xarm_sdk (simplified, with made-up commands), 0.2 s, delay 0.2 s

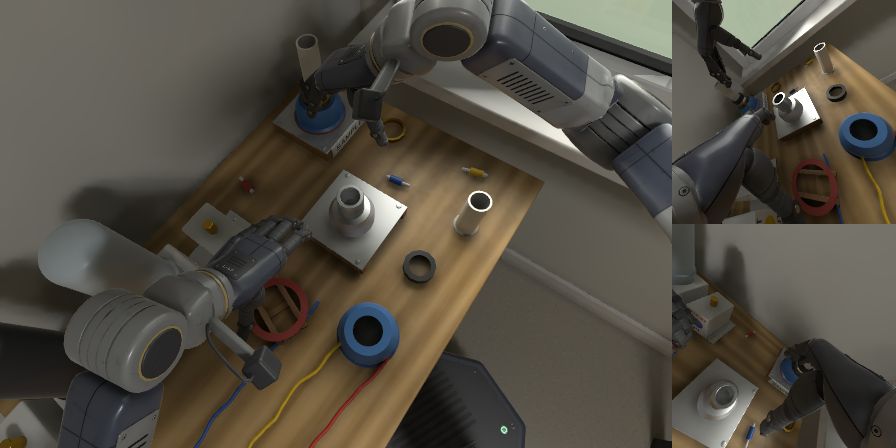R 538 -62 223, 0 0 -100, 88 48 0, 96, tips 15 -12 123, 21 106 124, 4 106 125, -13 107 122, -28 104 102. L 398 139 153, 0 0 -100, -54 84 0, 96, tips 14 36 107, 21 -130 107, 4 -130 109, -13 -128 107, -30 -122 87. Base. Camera 226 90 654, 38 -13 -91, -49 -87 -9
right.set_servo_cartesian([538.3, -62.3, 223.3, -180.0, -0.1, 118.5])
right.set_gripper_position(850)
right.move_thumb(14.9, -12.0, 123.1)
right.move_index(21.1, 105.6, 124.2)
right.move_middle(4.0, 106.3, 125.3)
right.move_ring(-12.5, 106.7, 121.6)
right.move_little(-28.1, 104.4, 102.2)
left.set_servo_cartesian([398.2, 138.7, 153.0, 179.9, -0.2, -147.3])
left.set_gripper_position(850)
left.move_thumb(14.0, 36.0, 106.7)
left.move_index(21.1, -129.6, 107.3)
left.move_middle(3.8, -130.2, 108.6)
left.move_ring(-12.7, -127.9, 106.9)
left.move_little(-29.8, -122.4, 86.6)
base.move(0.0, 0.0, 0.0)

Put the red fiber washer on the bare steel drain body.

right.set_servo_cartesian([539.4, -84.6, 241.8, -179.9, -0.1, 118.5])
left.set_servo_cartesian([400.6, 147.7, 131.5, 180.4, -1.2, -151.5])
left.move_thumb(14.7, 23.3, 116.9)
left.move_index(21.1, -119.2, 116.3)
left.move_middle(3.8, -119.3, 118.0)
left.move_ring(-12.6, -119.0, 114.4)
left.move_little(-28.4, -113.9, 95.5)
